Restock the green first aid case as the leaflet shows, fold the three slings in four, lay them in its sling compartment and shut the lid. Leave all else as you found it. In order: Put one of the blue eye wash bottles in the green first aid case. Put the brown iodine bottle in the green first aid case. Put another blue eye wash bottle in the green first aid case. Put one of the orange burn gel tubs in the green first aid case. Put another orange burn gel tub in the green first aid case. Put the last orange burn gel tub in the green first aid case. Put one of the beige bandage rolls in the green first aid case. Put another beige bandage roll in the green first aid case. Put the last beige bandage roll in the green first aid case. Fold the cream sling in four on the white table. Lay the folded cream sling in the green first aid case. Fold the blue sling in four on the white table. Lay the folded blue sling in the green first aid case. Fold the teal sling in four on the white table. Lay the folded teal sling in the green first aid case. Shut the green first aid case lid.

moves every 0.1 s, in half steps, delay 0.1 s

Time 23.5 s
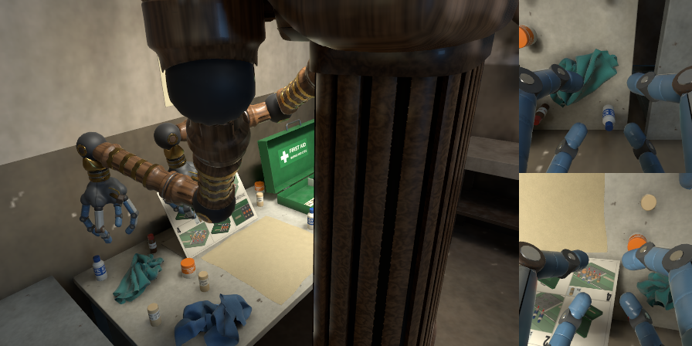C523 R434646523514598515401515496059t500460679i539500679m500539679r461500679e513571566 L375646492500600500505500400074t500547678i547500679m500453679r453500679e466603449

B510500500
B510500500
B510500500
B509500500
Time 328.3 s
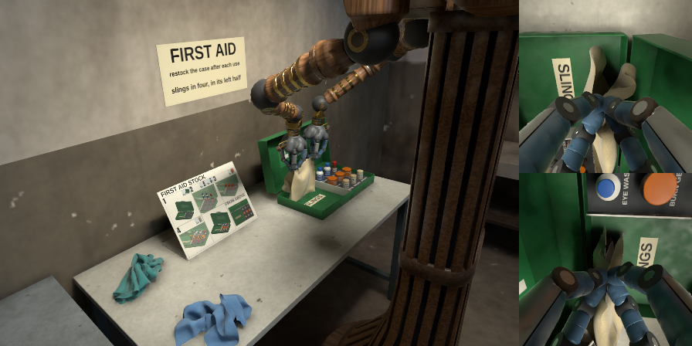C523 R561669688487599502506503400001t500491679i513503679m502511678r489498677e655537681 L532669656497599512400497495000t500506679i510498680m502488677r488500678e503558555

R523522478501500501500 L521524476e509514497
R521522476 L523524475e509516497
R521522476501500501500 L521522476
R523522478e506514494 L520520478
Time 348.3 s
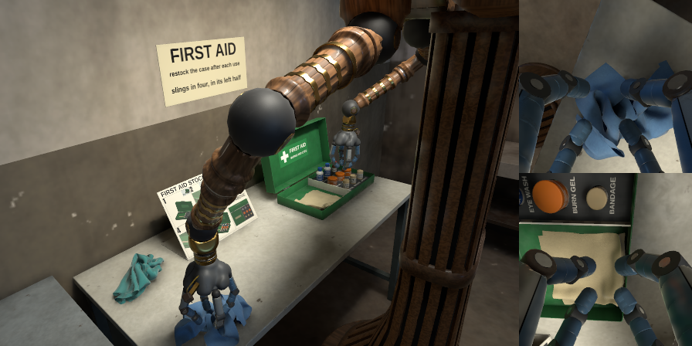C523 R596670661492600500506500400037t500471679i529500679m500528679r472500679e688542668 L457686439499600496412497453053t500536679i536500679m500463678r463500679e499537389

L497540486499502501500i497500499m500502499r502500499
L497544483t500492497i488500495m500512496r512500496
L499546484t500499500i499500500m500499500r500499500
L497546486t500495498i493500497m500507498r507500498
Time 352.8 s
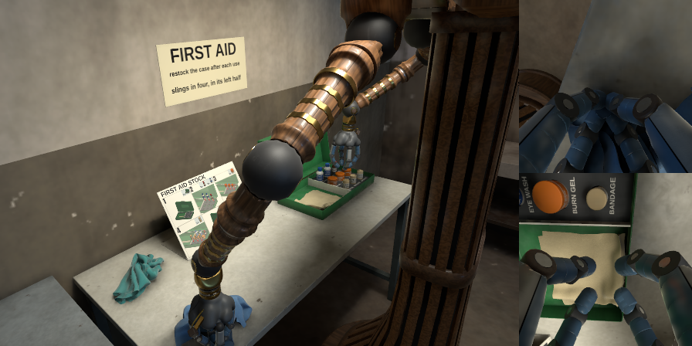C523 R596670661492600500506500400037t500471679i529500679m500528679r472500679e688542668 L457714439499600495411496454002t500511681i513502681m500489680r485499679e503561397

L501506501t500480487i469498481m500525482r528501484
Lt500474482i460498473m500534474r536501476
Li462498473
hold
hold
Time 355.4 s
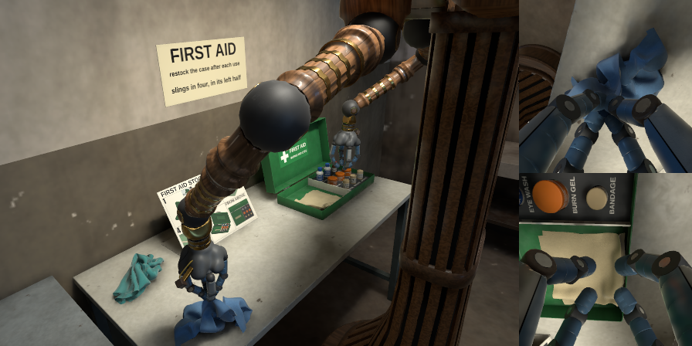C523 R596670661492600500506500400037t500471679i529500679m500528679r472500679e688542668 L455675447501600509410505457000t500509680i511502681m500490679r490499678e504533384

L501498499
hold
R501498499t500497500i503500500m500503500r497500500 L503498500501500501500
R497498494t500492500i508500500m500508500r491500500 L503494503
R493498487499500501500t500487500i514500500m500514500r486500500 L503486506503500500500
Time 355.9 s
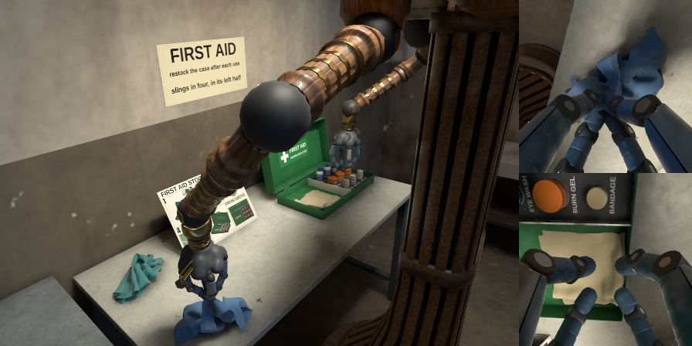C523 R596670661492600500506500400040t500470679i530500679m500530679r471500679e688542668 L455675448501600509410505457000t500509680i511502681m500490679r490499678e505533384

R483496477494500503500t500484500i517500500m500517500r483500500 L503472511506502500500
R473492467491500506500t500487500i515500500m500515500r486500500 L503462517506502500500
R468490459490500507500t500492500 L501454521508502500500
R464490454489500508500 L501448524510502499500
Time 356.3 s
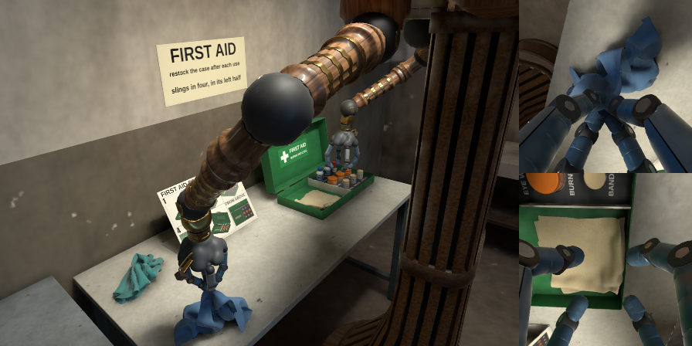C523 R591668655490599495506496400075t500452679i547500679m500547679r453500679e686543669 L455668451501599513409506459000t500509680i511501681m500490679r490499678e506530383

R461490452489500508500r498500500 L501446524510504499500
R461490452489500508500 L501444527511504500500e501470496
R462490453489500508500 L501446527511504500500
R462490453489500508500 L503446525510504499500
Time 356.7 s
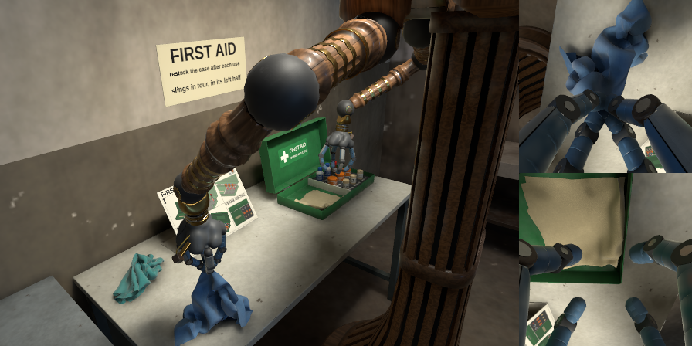C523 R582666644484598487506487401080t500451679i550500679m500550679r450500679e684547669 L455656457501598521408509462000t500509680i511501681m500490679r490499678e507524380

R462490453489500508500 L503446525510502499500
R462488453490500510500 L503446525511502500500
R462488453490500510500e487530493 L501446524511504500500
R462490453489500508500e484532493 L503444525510504499500
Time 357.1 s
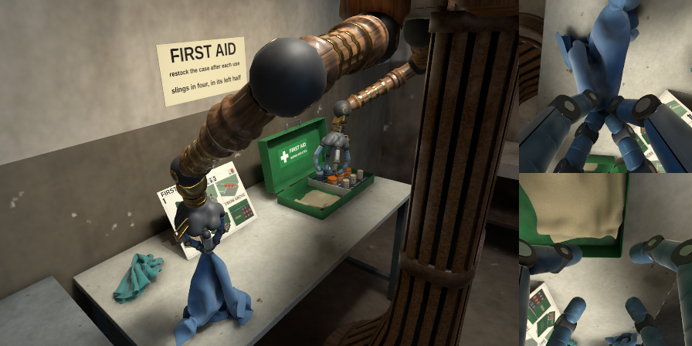C523 R572664633478595479507480402080t500451679i550500679m500550679r450500679e681552668 L455644463502596528407512464000t500509680i511501681m500490679r490499678e510518379

R462490453489500508500 L503446525510504499500
R462492453489500508500 L501446527511502500500
R461494452489500508500 L501446527511502500500e509484494
R462494453490500510500 L503446525510504499500e503482497
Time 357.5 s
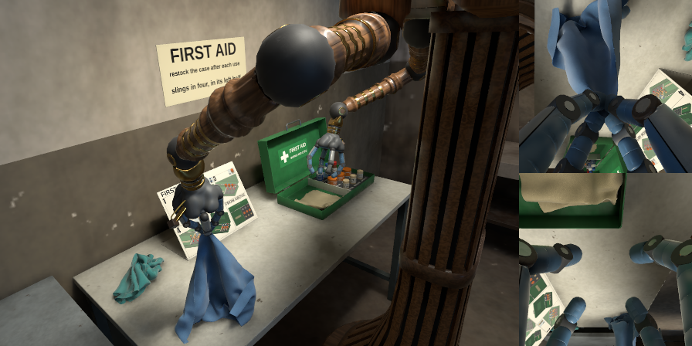C523 R563662622473592471509472404080t500451679i550500679m500550679r450500679e677558667 L454632469502594535407514467000t500509680i511501681m500490679r490499678e512514377

R461498454490500510500 L503446525511504497500e504492496
R461500454489502511500 L504446527513504499500e510496493
R459500453489502511500 L504448530511504500500
R461502454489500511500 L505448531511502500500
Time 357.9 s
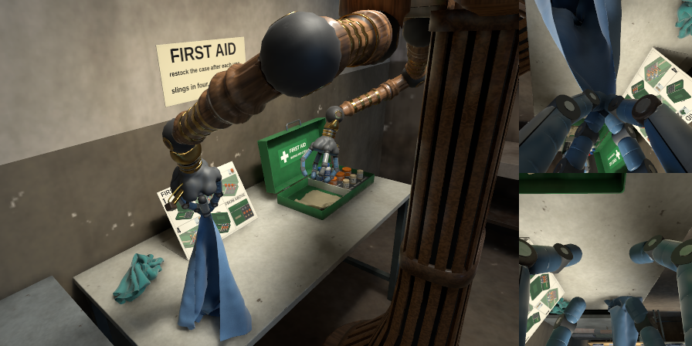C523 R555662613467587464510466407080t500451679i550500679m500550679r450500679e673565664 L454621475504591541406517471000t500509680i511501681m500490679r490499678e514511376

R461502454489500511500 L505450531514502500500
R461502454489500511500e482542484 L507450533514502500500e507504496
R461502454489500511500e482544481 L508450534514502500500e504500499
R459502456490500513500 L508450534516502499500e507504496
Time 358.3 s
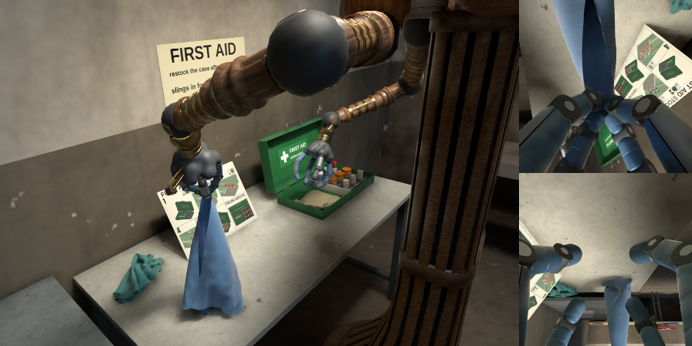C523 R544662600460580456514457411080t500451679i550500679m500550679r450500679e668573661 L455609483504587550405519475000t500509680i511501681m500490679r490499678e516510375

R459502456490500513500 L508450534516502499500e506512497
R461502454489500511500 L507452535514502500500
R461502454489500511500 L508452534514502500500
R461502454489502511500 L508452534514502500500
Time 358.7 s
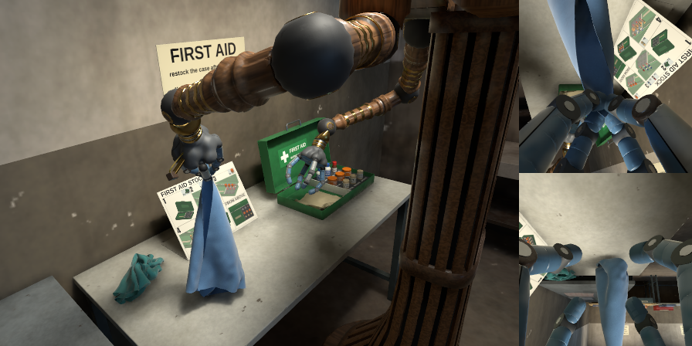C523 R535662591454574450517452414080t500451679i550500679m500550679r450500679e663582657 L456599490505582557405522478000t500509680i511502681m500490679r490499678e518511374

R462502453489502511500 L507450535514502500500e497512503
R462502456490500510500 L508450534514502500500e496510504
R461502454490500510500e472536474 L510452535514504500500e496512501
R459504453489500511500e486530483 L508452534514502500500e494516503
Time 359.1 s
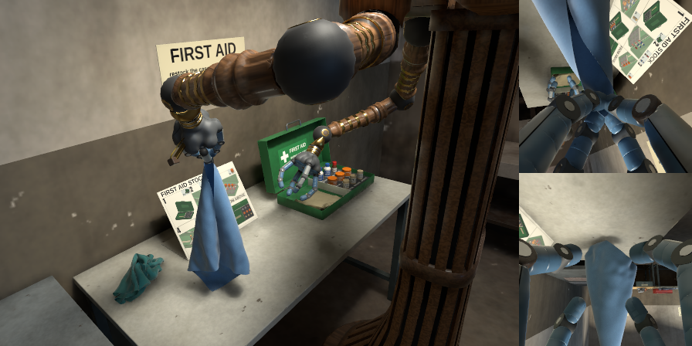C523 R526663581449565444521446418080t500451679i550500679m500550679r450500679e657588652 L456588498506576565405523481000t500509680i511502681m500490679r490499678e518513374

R459502456490502513500e473538473 L508450534516502499500e494518503
R461500457491500511500e473536467 L508450534516502499500
R465502459490500510500e473532470 L508458531513502499500
R471500464491502508500 L507462527511502500500
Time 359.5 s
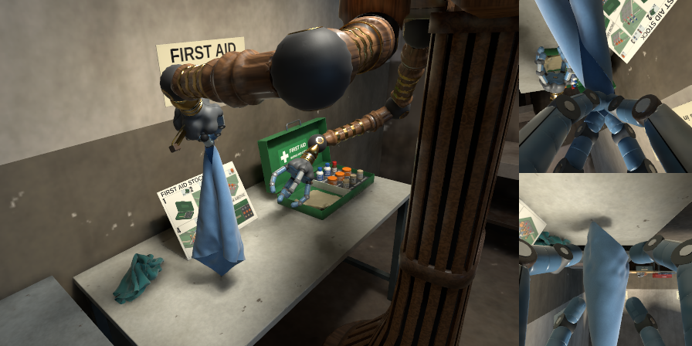C523 R516664570444556439526442423080t500451679i550500679m500550679r450500679e651596646 L457578506507569572404525486000t500509680i511502681m500490679r490499678e517515374

R480500477494502506500 L506472520508502500500
R490500487496500504500 L506484511
R497500494 L506492506503500500500
hold
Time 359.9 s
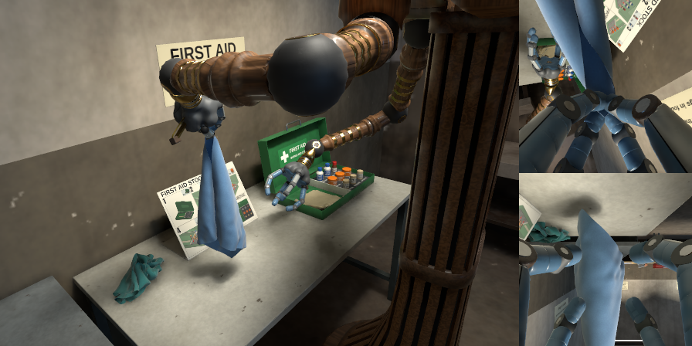C523 R510664564442550436528439426080t500451679i550500679m500550679r450500679e647600642 L458572510508565576404526488000t500509680i511502681m500490679r490499678e516517375

hold
hold
hold
hold
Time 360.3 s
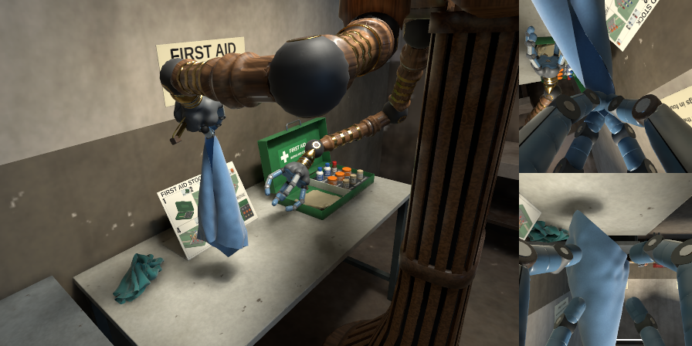C523 R510664564442550436528439426080t500451679i550500679m500550679r450500679e647600641 L458571510508564576404526488000t500509680i511502681m500490679r490499678e517517375

R504498501 L504498501
R506498503 L506498503
hold
hold
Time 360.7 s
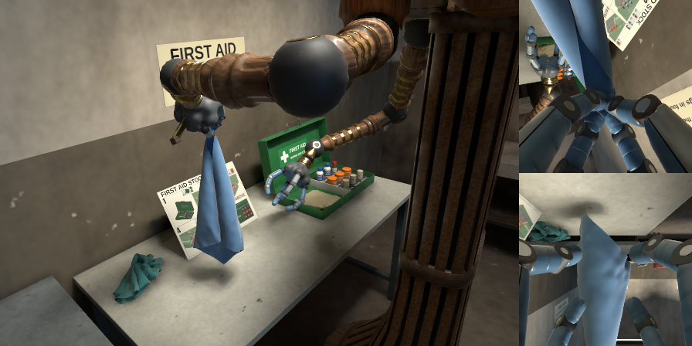C523 R511664564442550436528439426080t500451679i550500679m500550679r450500679e647600642 L458572511508564576404526488000t500509680i511502681m500490679r490499678e516518375

hold
hold
hold
hold
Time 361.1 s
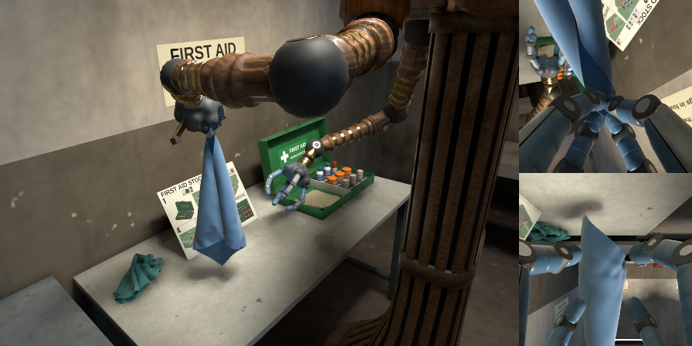C523 R511664564442550436528439426080t500451679i550500679m500550679r450500679e647600642 L458571511508564576404526488000t500509680i511502681m500490679r490499678e516517375

hold
hold
hold
hold
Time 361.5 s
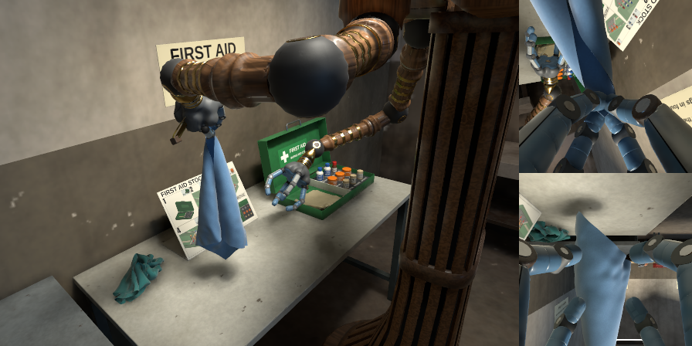C523 R511664564442550436528439426080t500451679i550500679m500550679r450500679e647600642 L458571511508564576404526488000t500509680i511502681m500490679r490499678e516517375

hold
hold
hold
hold
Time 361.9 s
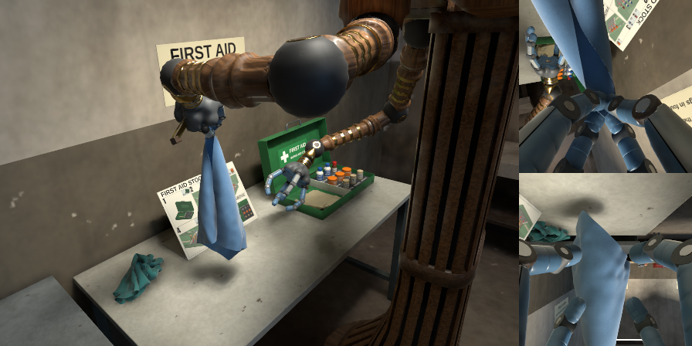C523 R511664564442550436528439426080t500451679i550500679m500550679r450500679e647600642 L458571511508564576404526488000t500509680i511502681m500490679r490499678e516517375

hold
hold
hold
hold
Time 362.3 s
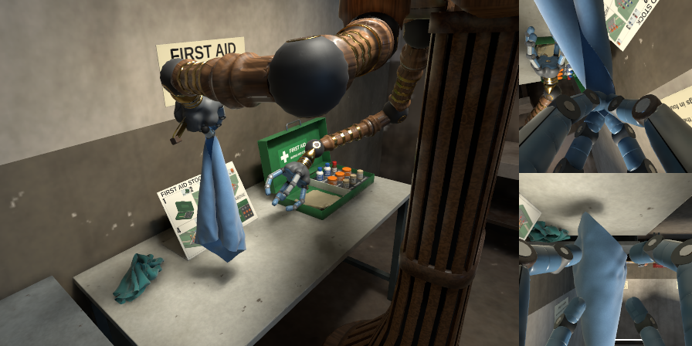C523 R511664564442550436528439426080t500451679i550500679m500550679r450500679e647600642 L458571511508564576404526488000t500509680i511502681m500490679r490499678e516517375

hold
hold
hold
hold
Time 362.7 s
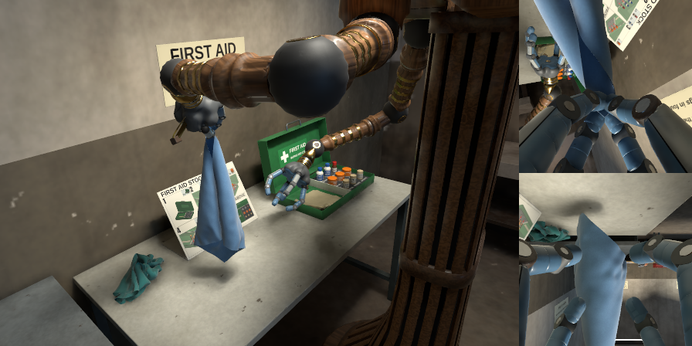C523 R511664564442550436528439426080t500451679i550500679m500550679r450500679e647600642 L458571511508564576404526488000t500509680i511502681m500490679r490499678e516517375

hold
hold
hold
hold
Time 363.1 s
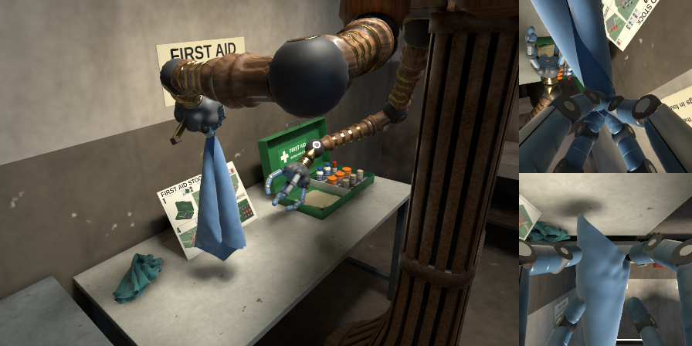C523 R511664564442550436528439426080t500451679i550500679m500550679r450500679e647600642 L458571511508564576404526488000t500509680i511502681m500490679r490499678e516517375

hold
hold
hold
hold
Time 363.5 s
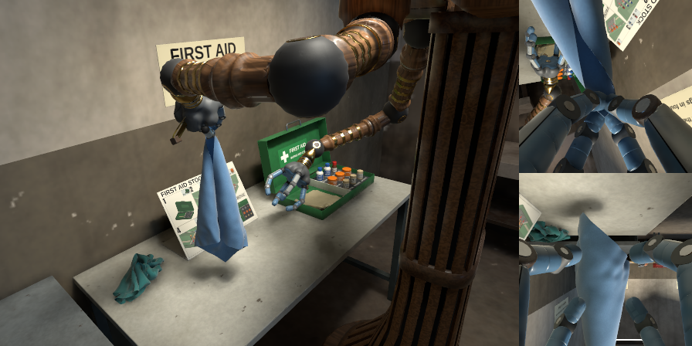C523 R511664564442550436528439426080t500451679i550500679m500550679r450500679e647600642 L458571511508564576404526488000t500509680i511502681m500490679r490499678e516517375

hold
hold
hold
hold
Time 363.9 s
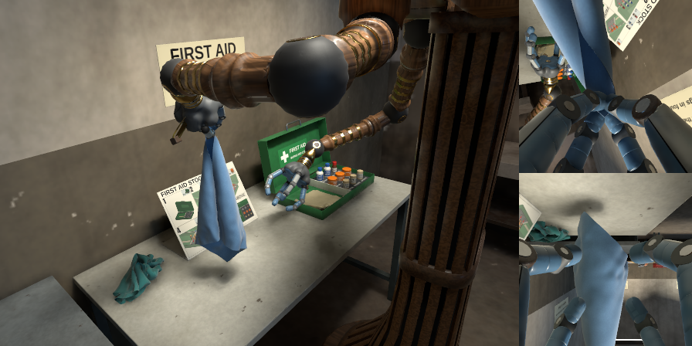C523 R511664564442550436528439426080t500451679i550500679m500550679r450500679e647600642 L458571511508564576404526488000t500509680i511502681m500490679r490499678e516517375

hold
hold
hold
hold
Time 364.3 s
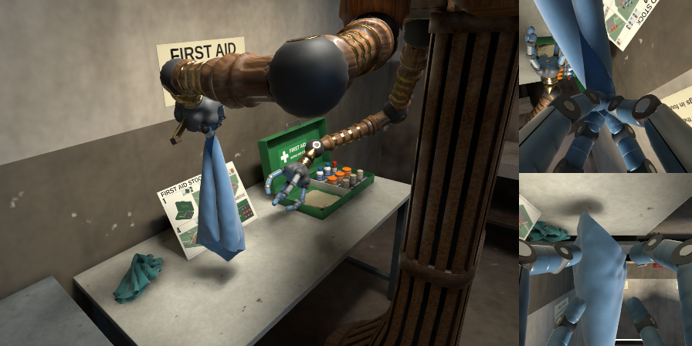C523 R511664564442550436528439426080t500451679i550500679m500550679r450500679e647600642 L458571511508564576404526488000t500509680i511502681m500490679r490499678e516517375

hold
hold
hold
hold
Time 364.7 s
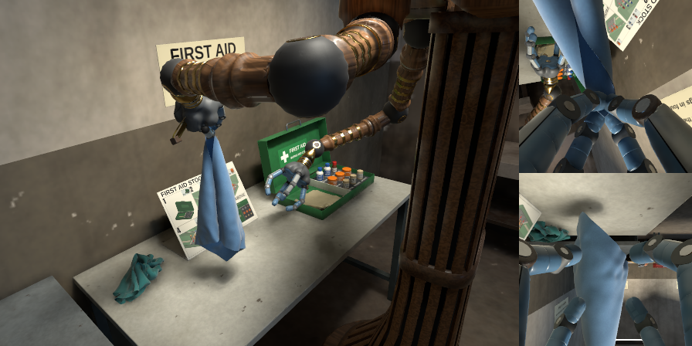C523 R511664564442550436528439426080t500451679i550500679m500550679r450500679e647600642 L458571511508564576404526488000t500509680i511502681m500490679r490499678e516517375

hold
hold
hold
hold
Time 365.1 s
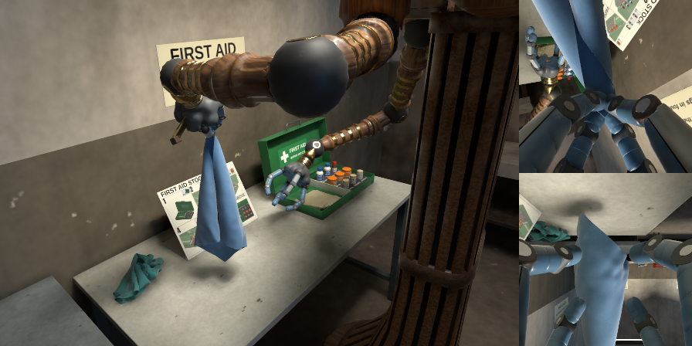C523 R511664564442550436528439426080t500451679i550500679m500550679r450500679e647600642 L458571511508564576404526488000t500509680i511502681m500490679r490499678e516517375

hold
hold
hold
hold
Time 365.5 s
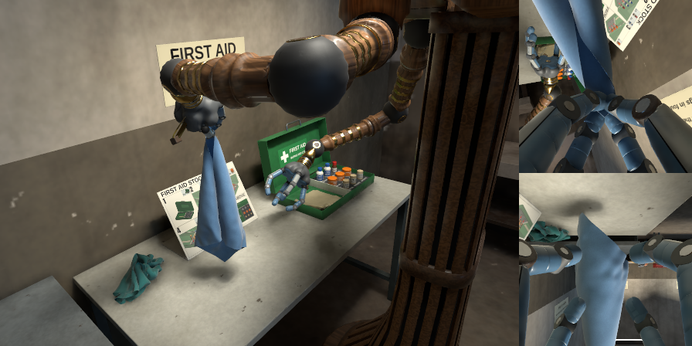C523 R511664564442550436528439426080t500451679i550500679m500550679r450500679e647600642 L458571511508564576404526488000t500509680i511502681m500490679r490499678e516517375

hold
hold
hold
hold
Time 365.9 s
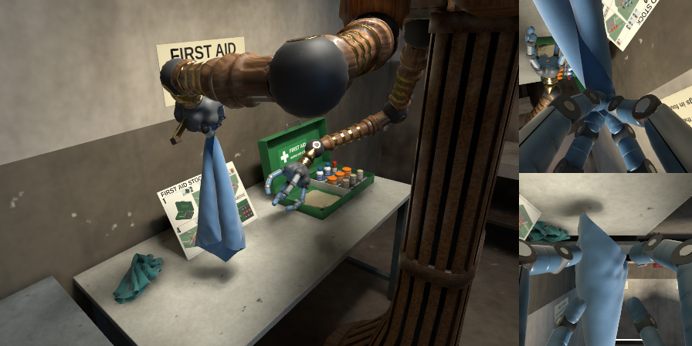C523 R511664564442550436528439426080t500451679i550500679m500550679r450500679e647600642 L458571511508564576404526488000t500509680i511502681m500490679r490499678e516517375

hold
hold
hold
hold
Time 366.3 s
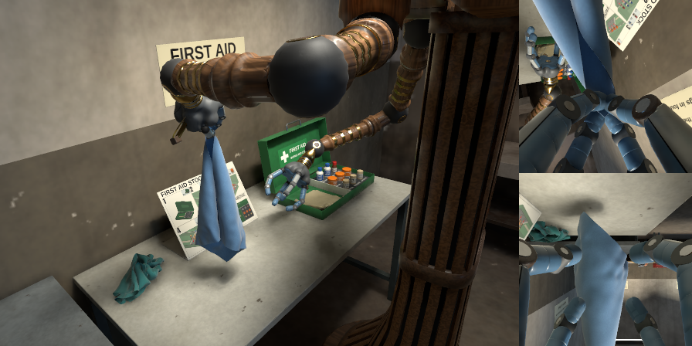C523 R511664564442550436528439426080t500451679i550500679m500550679r450500679e647600642 L458571511508564576404526488000t500509680i511502681m500490679r490499678e516517375

hold
hold
hold
hold
R507498504501500499500t500504500i496500500m500497500r504500500 L507498504500502500500
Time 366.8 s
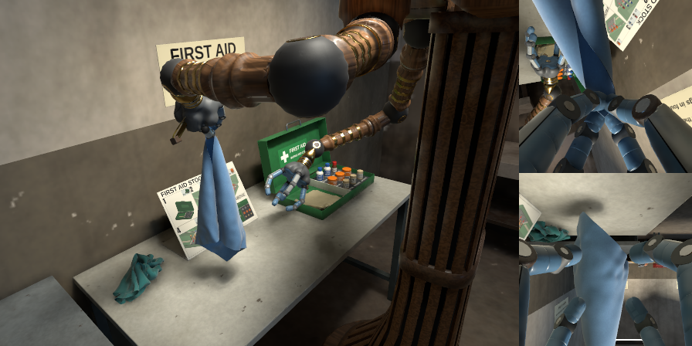C523 R511664564442550436528439426080t500451679i550500679m500550679r450500679e647600642 L458571511508564576404526488000t500509680i511502681m500490679r490499678e516517375

R511498509503502497500t500510500i490500500m500491500r509500500 L511498511
R518498516504502493500t500511500i488500500m500488500r512500500 L518498521497504500500
R524498521506502492500t500503499i496500499m500497499r504500499 L527498530496506499500e472480514
R528498528509504489500t500510496i485500494m500486495r515500495 L531500537496508499500e463482522
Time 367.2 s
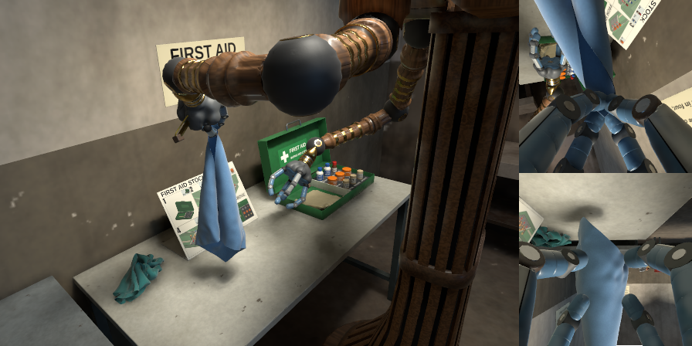C523 R513664567443554438525440424061t500460679i541500679m500541679r459500679e648599643 L461572514510565575404527490000t500509680i511502681m500490679r490499678e514517376

R532498530510504487500t500502500i497500500m500497500r503500500e517486514 L535500541494510500500e459484524
R534498531509502486500t500506498i490500497m500491497r509500497e517490517 L535502541494510500500e459482527
R534498531510502485500t500511496i483500493m500483493r517500493e507494510 L535500541496510499500e457484528
R531494531511504486500t500498501i501500501m500502501r499500501e511484514 L535498544496510499500e456482532
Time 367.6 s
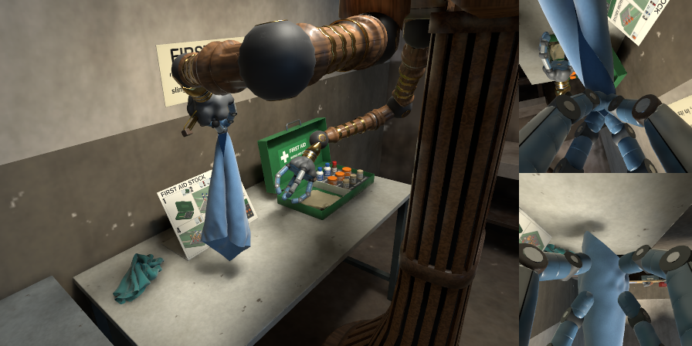C523 R519664573446563443518443420051t500464677i534500677m500535677r466500677e653595646 L466572522515568572404527495000t500509680i511502681m501490679r490499678e506512380

R534498531510504487500t500502500i496500500m500496500r504500500e511482517 L536502543496510499500e455484534
R534498531509504486500t500492504i513500506m500511506r487500506e510482516 L535500541496510499500
R532496530509502486500e506484514 L534498543494510500500
R532498533510502485500m500507503 L535500544494508500500
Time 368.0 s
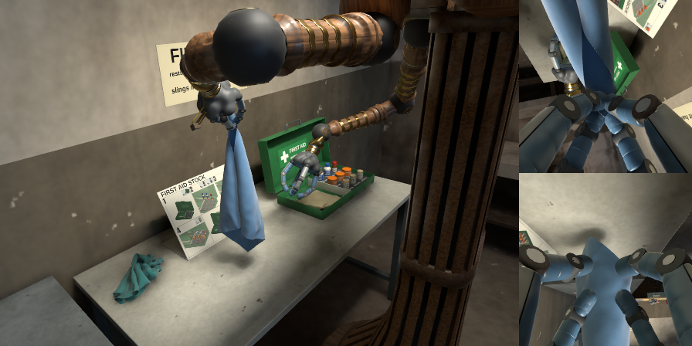C523 R526664580452572450509448415043t500467677i529500676m500530676r471500676e656592649 L474573531522570568404528502000t500509680i511502681m501490679r490499678e497508387

R532498530510504485500 L535500544496508499500
R532498530510504485500r499500500 L535500541496510499500e456490546
R532498530510502487500 L535500541496510499500e456482549
R530498527509502489500 L532500538497508500500
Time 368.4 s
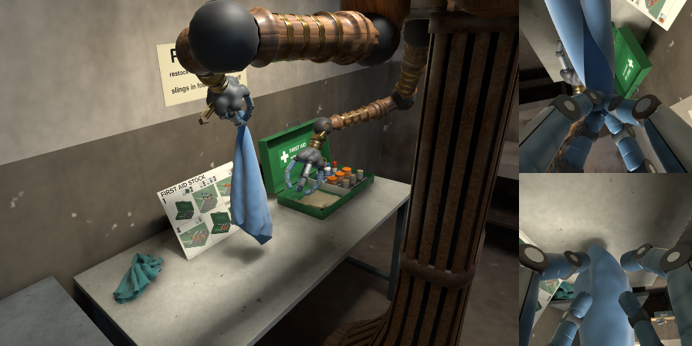C523 R534664588460582458501455411054t500463679i537500679m500537679r463500679e658588653 L481574542528573563405530508000t500509680i511502681m501490679r490499678e487505397

R525498523509502489500 L528500531497508500500
R520498514506502492500 L521500521497506500500
R511498509503500494500 L513498513
R506498503501500496500 L508502503500502500500
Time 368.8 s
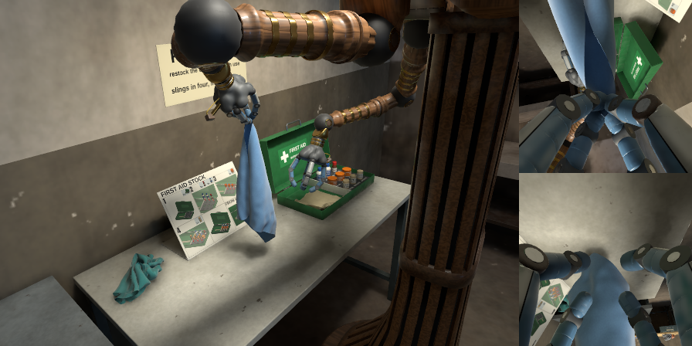C523 R539664593465586463496459409054t500463679i537500679m500537679r463500679e659585655 L486574548531574559405530512000t500509680i511502681m501490679r490499678e480502405

R504500499 L506510500
R503500497503502497500 L504520499497502500500e489502514
R504500499506504494500 L504530496496504501500e487502518
R504502499507504493500 L501536490494504503500
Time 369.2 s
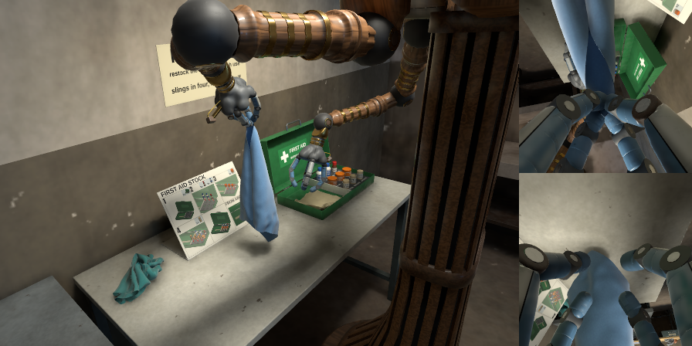C523 R539664593467588465494461408054t500463679i537500679m500537679r463500679e658585656 L487577548532575558406530513000t500509680i511502681m501490679r490499678e478503406

R503502497506504492500 L497540483494504503500
R504500496506504492500 L492536477496502501500
R506502494506504492500 L487536473496500501500e503510497
R504502496506504492500 L486532472494500503500
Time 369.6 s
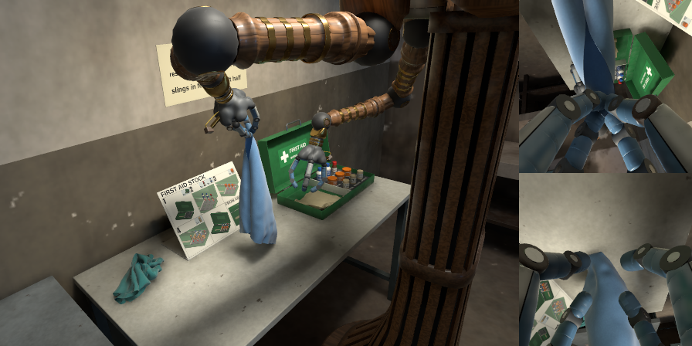C523 R540665593472591470489466407054t500463679i537500679m500537679r463500679e655586655 L485586544533577554406530514000t500509680i511502681m501490679r490499678e478506406

R504502496507504493500 L487530470493500501500
R503502497507504493500 L486530472
R503504497506504492500 L485532473494500503500e503508494
R503504494506506492500 L483532472494500503500e500496500
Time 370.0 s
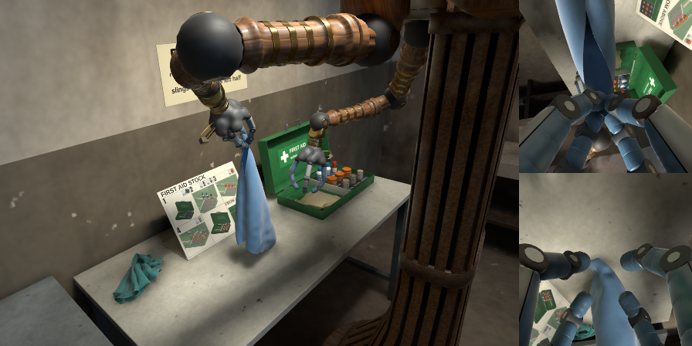C523 R540665592477594476484471406054t500463679i537500679m500537679r463500679e650588655 L481594538532579552406530513000t500509680i511502681m501490679r490499678e480508404

R500504492506506492500e473514487 L485530473494498503500e501502499
R497506486506504492500 L486530472494498503500e504512496
R496508482507504493500 L486530472494500503500e501508499
R490508479507506493500 L485530470496500501500e503508497
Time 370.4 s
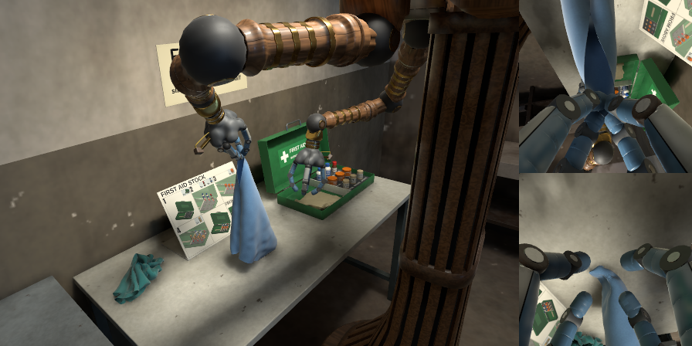C523 R539667590482596481478477405054t500463679i537500679m500537679r463500679e645591653 L477602531531582549405529511000t500509680i511502681m501490679r490499678e481510402

R486510474506506494500 L485530470496500501500
R486512474506506494500 L485530473493498501500
R486510474504504496500 L485530473493498501500
R485510476503504497500 L486530472494500503500
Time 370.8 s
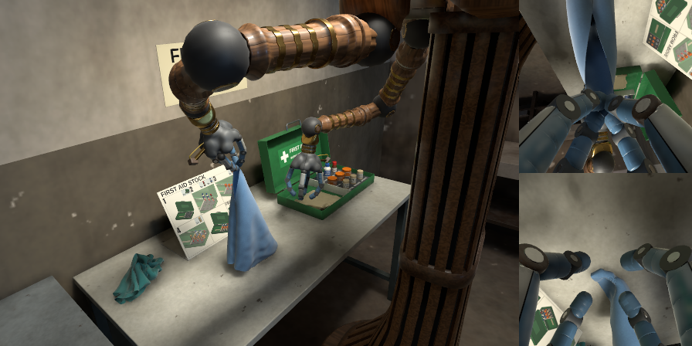C523 R537669585486598485474482405054t500463679i537500679m500537679r463500679e637595649 L474608525530583546405529510000t500509680i511502681m501490679r490499678e483511400

R487510476504506496500 L486528472494500503500e500504500
R487508476504506496500 L485528470494498503500e500500500
R486510474504504496500 L483528472494498503500e500504500
R486510474503504497500 L483528472494498503500e500506500
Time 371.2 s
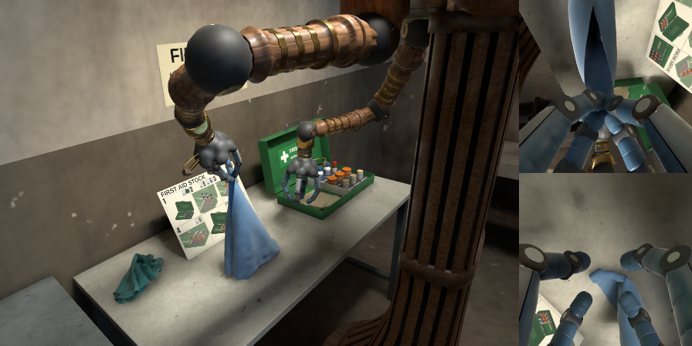C523 R533672580489599488469485406054t500463679i537500679m500537679r463500679e629599644 L469615519529586543404528508000t500509680i511502681m501490679r490499678e484513399

R486510474503506497500 L483528472494498503500e500506500
R485510476506506497500 L485528470494498503500e500504500
R486510474504504496500 L485528470494498503500e501508499
R486510474503504497500 L483528472494498503500e500510500
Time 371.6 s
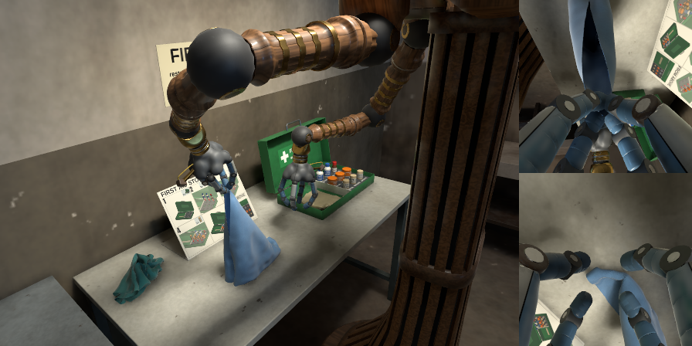C523 R529675573492599492465490407054t500463679i537500679m500537679r463500679e622602638 L464623511527588540404527505000t500509680i511502681m501490679r490499678e485514398

R486510474503504497500 L483528472494498503500e500510500
R487510476504504496500 L485528470493498504500e499504501
R485508476506506497500 L485528470493498504500e499504501
R486510474504506499500 L483528472494498503500e499508501
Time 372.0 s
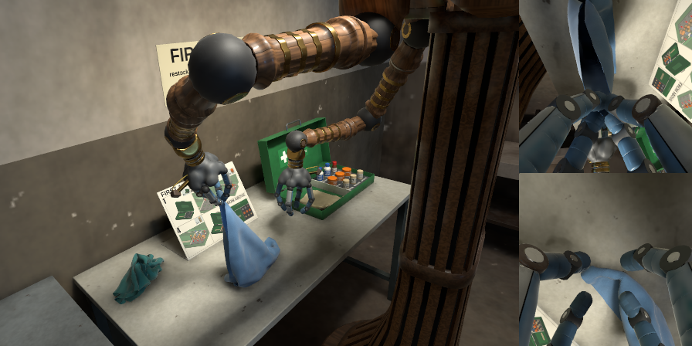C523 R525677568495600495462494408054t500463679i537500679m500537679r463500679e615605632 L460630504525590536403526503000t500509680i511502681m500490679r490499678e485516398

R486510474503504497500 L483528472494498503500
R486510474504504496500 L483528472494498503500
R487510476504504496500 L485528473494498503500
R487508479503504497500 L486526474494498503500
